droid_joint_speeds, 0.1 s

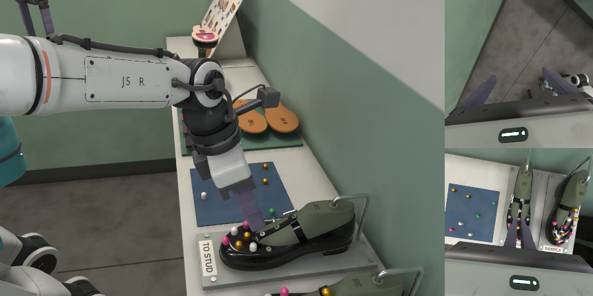R joints 48 128 -63 122 93 -55 45, 278 -583 93, 27 -21 -94, -65 -76 -2, 10. L joints -43 123 35 78 116 -83 8, 484 471 139, 0 0 -100, 0 -100 0, 128. Torso joints 281. Camera -99 -832 522, 64 54 -55, 64 -76 0

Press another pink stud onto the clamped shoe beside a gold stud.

[0.00, 0.00, 0.01, -0.01, 0.01, -0.01, -0.02, 1.00, -0.01, 0.00, 0.00, -0.01, 0.00, 0.00, 0.00, 0.00, 0.000]
